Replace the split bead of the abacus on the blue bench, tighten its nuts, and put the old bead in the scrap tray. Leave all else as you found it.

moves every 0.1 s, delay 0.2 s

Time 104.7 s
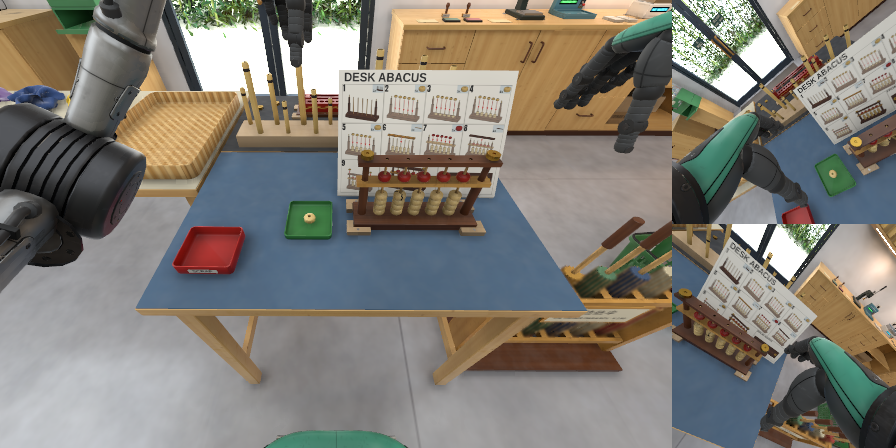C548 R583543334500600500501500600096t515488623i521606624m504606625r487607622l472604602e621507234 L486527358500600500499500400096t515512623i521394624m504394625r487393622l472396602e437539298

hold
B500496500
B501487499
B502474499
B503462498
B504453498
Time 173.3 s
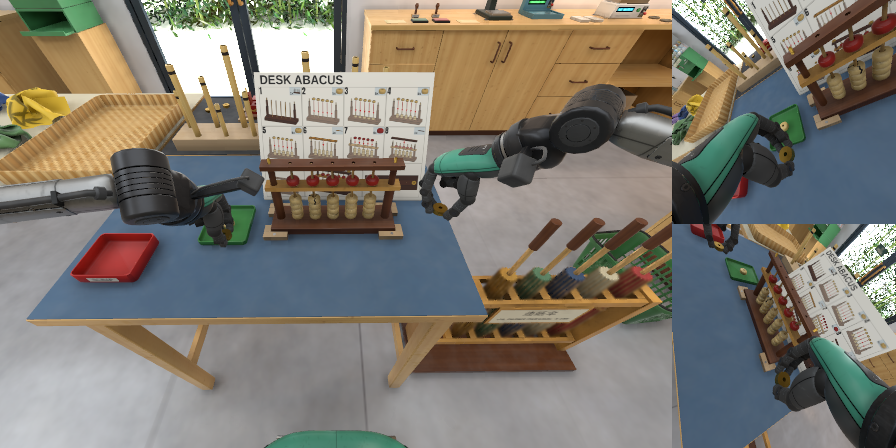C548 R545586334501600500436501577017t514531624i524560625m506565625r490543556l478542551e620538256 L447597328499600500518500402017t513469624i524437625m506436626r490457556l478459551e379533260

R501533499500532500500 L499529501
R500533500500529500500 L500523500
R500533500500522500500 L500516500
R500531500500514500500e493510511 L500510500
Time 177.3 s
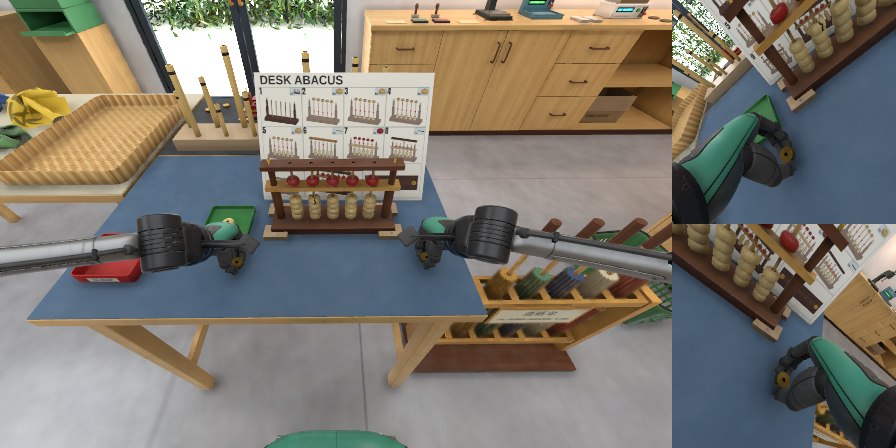C548 R546618332500600499500501600019t515529624i524561625m506565625r490543556l478542551e616548262 L447617328499600500500500400019t515470624i523436625m506437625r490457556l478459551e378539260

R501499500t500498500i500503500m500503500 L500498500t500502500i500498500m500497500
R501490500t500494500i500510500m500507500r500499502l500499501 L500488500t500507500i500493500m500492500r500501502l500501501
R500479500t500490500i500513500m500509500r500499504l501498503 L501475501t500509500i500491500m500490500r500502504l500501503
R498467502t500493500i500509500m500505500r500499503l501498506 L504461504t500507500i500494500m500493500r500503505l501502506
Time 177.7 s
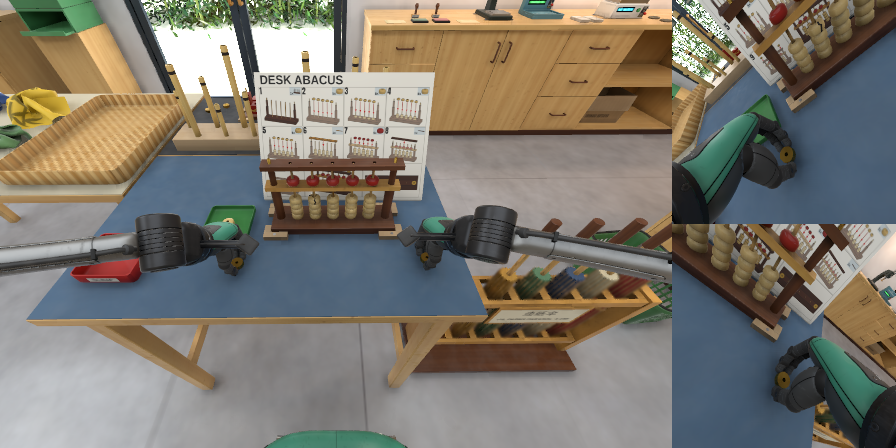C548 R546618332500600499501501600024t515527624i524564625m506568625r490543556l478542551e616548262 L447616328499600500499500400024t515473624i523433625m506434625r490457556l478459551e378539259

R495459504r500499506l500499504 L507453508t500503500r500501506
R492454507r500500504l500500502 L511448512500499499500e504482507
R489452509r500500503l500500502 L514446514r500499503l500500503
R488451510r500500502e493484514 L514445515m500501500r500500502l500500502
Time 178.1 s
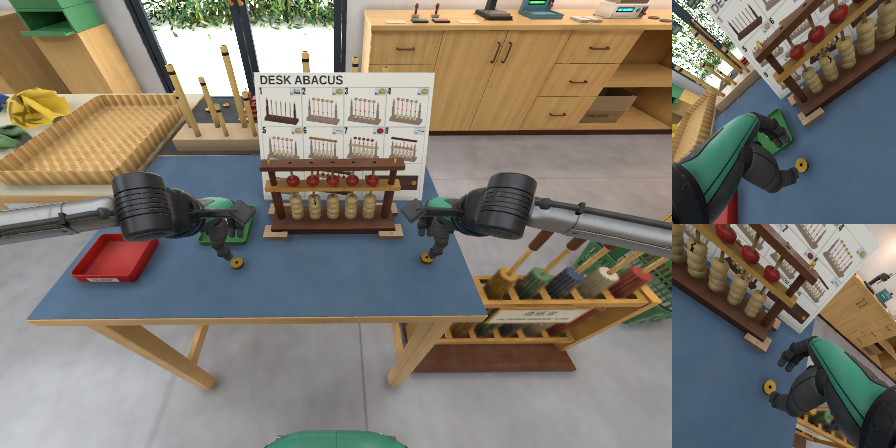C548 R545603333500600499501501600040t515519624i524574625m506574625r490541562l478540556e617545262 L448600330499600500499500400040t515481624i523426625m506425625r490460563l479461557e378535258

R488451510e492483515 L514447516r500500502l500500502
R488450511r500500502l501500501e490483516 L515448520
R487452513500499500500r500499501e486484518 L517453525
R486457521r500499501 L518465535
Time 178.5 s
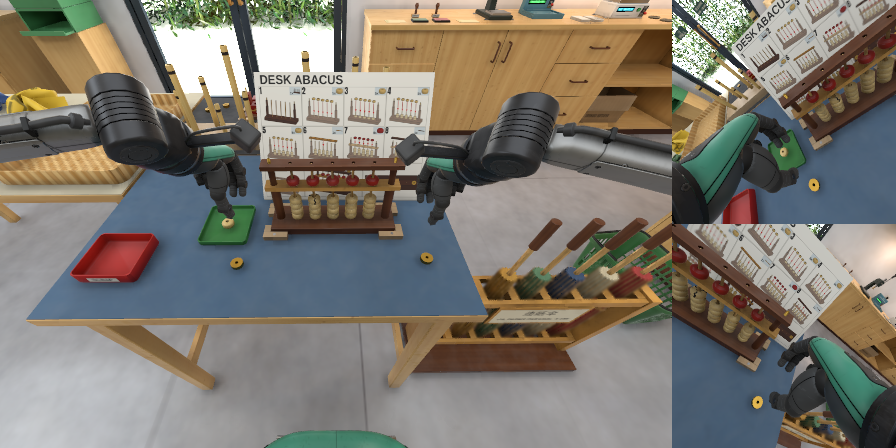C548 R540583337500600499501501600040t515519624i524574625m506574625r490541565l478540558e614538267 L454577336500600500500500400040t515481624i523426625m506426625r490459565l478461559e381527263

R484465529l500499501 L518480543
R483479537 L516497544
R483492541 L512508538e524498522
R486505536 L506519523e515503514
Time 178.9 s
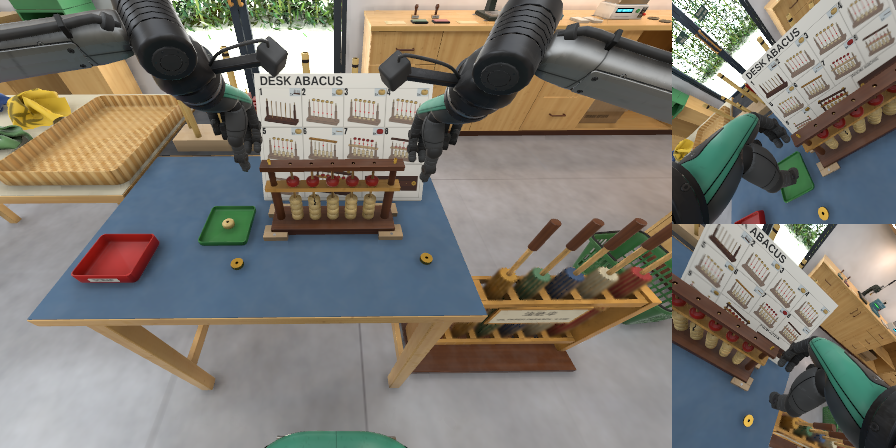C548 R533567347500600499500501600040t515519624i524574625m506574625r490540566l479539559e606533276 L462565351500600499499499400040t515481624i523426625m506426625r490459566l478461559e391521275

R490513526 L502524508
R495520513 L499524500
R499521505 L499516499r500501500
R501520500 L500509499
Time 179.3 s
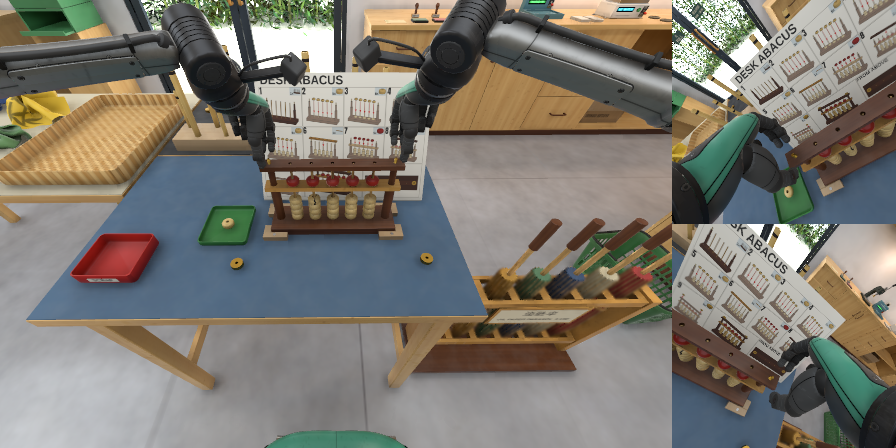C548 R528569360500600499500501600040t515519624i524574625m506574625r490540566l479539560e597533285 L465573359500600499499499400040t515481624i523426625m506426625r490459566l478461559e397522281

R501515499 L500504499
R500508499
hold
R500500500
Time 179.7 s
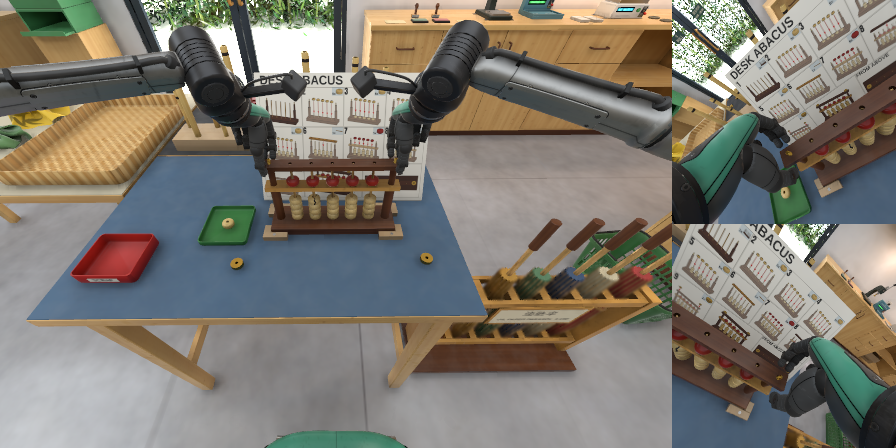C548 R528576361500600499500501600040t515519624i524574625m506574625r490540566l479539560e596536285 L464576359500600500499500400040t515481624i523426625m506426625r490460566l478461559e397524281

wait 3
R500500500t500505500i500496500m501495500 L501500500t500495500i500504500m500505500
R500501500
Rt500505500i500496500m500495500 L501500499t500495500i500504500m500505500
Rt500504500i500496500m500495500 Lt500496500i500504500m500505500
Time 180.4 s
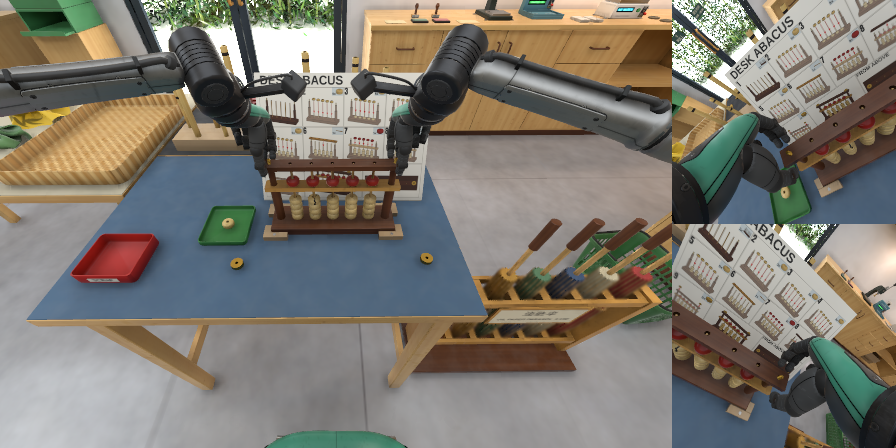C548 R528577361500600499500501600038t515520624i524573625m506573625r490540566l479539560e597537285 L465576359500600500499500400037t515480624i523427625m506427625r490460566l478461559e397524281

Rt500504500i500496500m500495500 L500499500t500496500i500504500m500505500
Rt500504500i500496500m500495500 L500499500t500496500i500504500m500505500
Rt500499500i500496500m500500499 Lt500501500i500504501m500500499
Ri500498500m500500499 Li500504500
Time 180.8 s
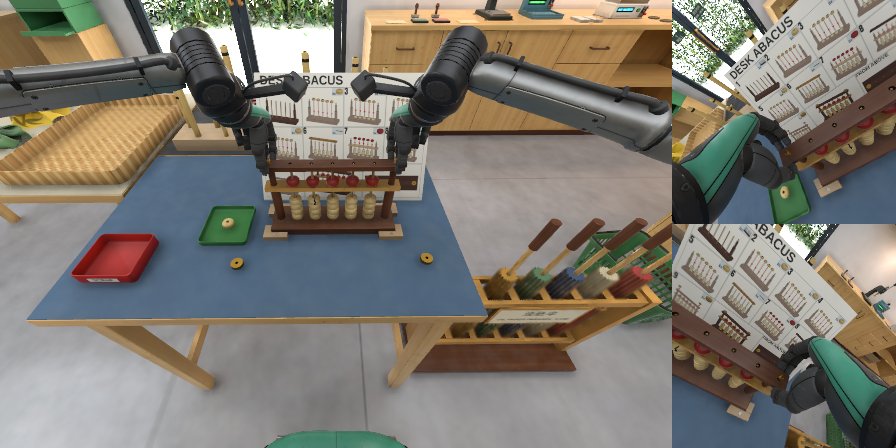C548 R528577361500600499500501600027t515526624i524568625m507567626r490540566l479539560e597537285 L465576359500600500500500400026t515474624i523432625m506433626r490460566l478461559e397524281

Rt500506499m500496499 Lt500493499i500501500m500504499
Rt501512497i499496498m499493498r500500497l501500498 Lt501486497i499502498m500507498r500499498l501500498
Rt501516496i499494498m499492497 Lt501483496i499505498m500508498r500500497
Rr500500497l501500497 Li499506498m500508497r500500497l501500497
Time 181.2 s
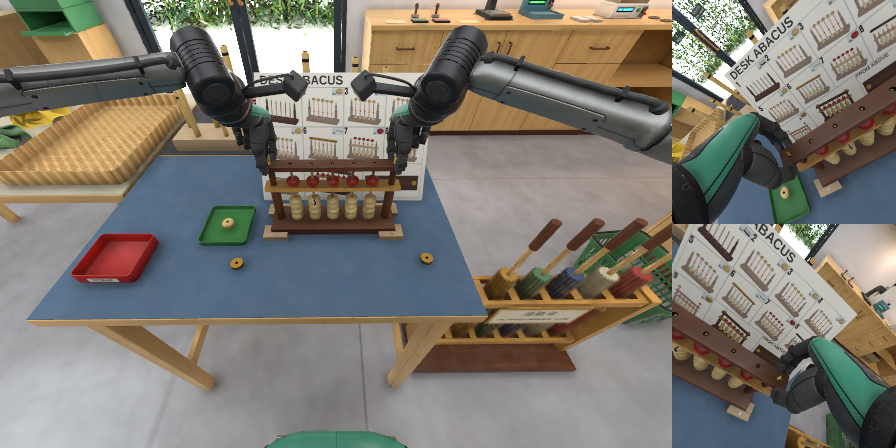C548 R528577361500600499500501600026t515525624i524566625m507566625r490540566l479539560e597537285 L465576359500600500499500400025t515475625i524434626m506434625r490460566l478461559e397524281

Ri499494499r500500497l501500497 Lm500509497r500500497
Rt501513497m500492498 Lr500500497l501500497
R500497500r500500497l500500498e500495500 L500497500r500500497
R500494500m500492497r500500497l500500498 L500494500
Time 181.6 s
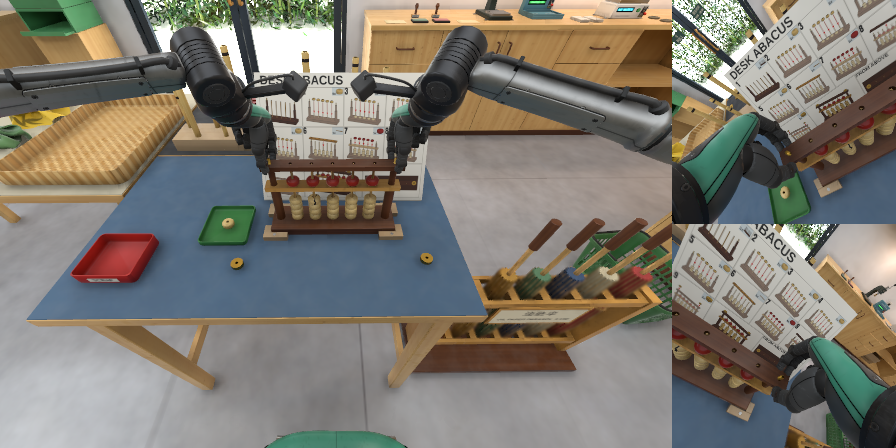C548 R528577361500600499500501600024t515527624i524566625m506566625r491540562l479539556e597537285 L465576359500600500499500400023t515473624i523434625m507434625r490460562l479461556e397524281

R500490500 L500489499r500499497l500500498
R500487499r499501498l500501498 L500486499
R500485500 L500485500
R500486500 L501487500r499499498l500499499
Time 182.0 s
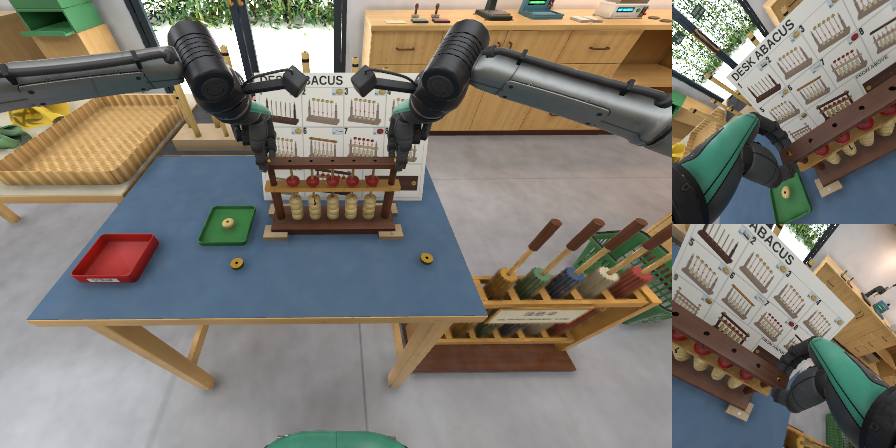C548 R528575361500600500500500600023t515527624i523565625m506565625r491540559l479539554e596535285 L465574359500600499499499400023t515473624i523434625m507435625r490460559l479461554e397523281

R500490500t501514496r500501499l500501499 L500490500
R500495499
L500498500m499509497r500498499l500499499
Rr500501499l500501499
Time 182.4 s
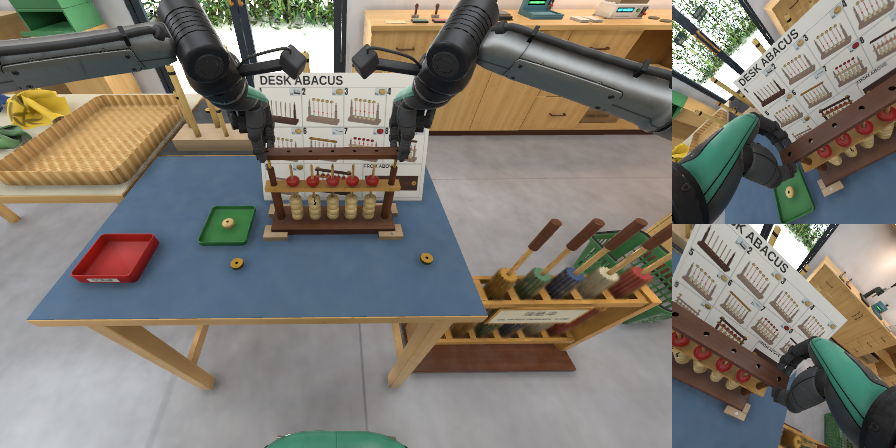C548 R528570361500600500500500600023t515527624i523565625m506565625r490541557l479540552e596534285 L465569359500600500499500400023t515473624i523434625m507435625r490459557l479460552e397522281

hold
hold
R500496493r499501499 L500496493
R500492485 L500493484
R500493472 L500493472e488494488
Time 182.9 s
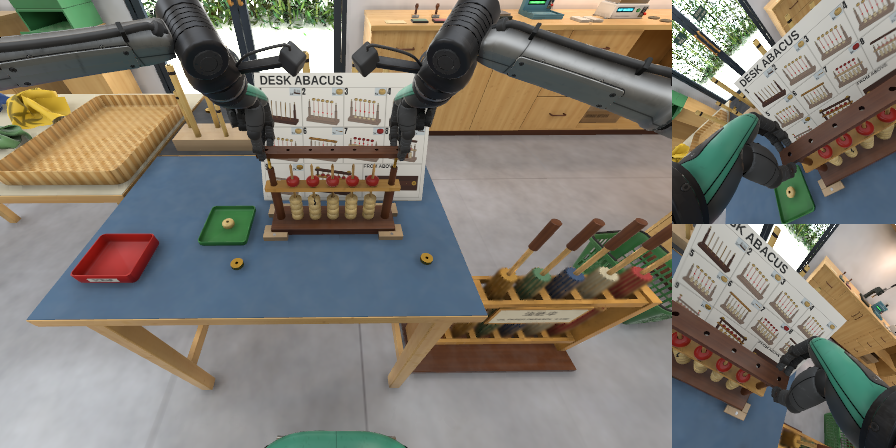C548 R528570361500600500500500600023t515527624i523565625m506565625r490542556l478542551e596533285 L465568359500600500499500400023t515473624i523434625m506435625r490457556l478459551e397522281

R500497460 L501496460e484495484
R500499451 L501498451e482498482
R500500446 L501500446e481501481
R500504445 L500505445e483503481
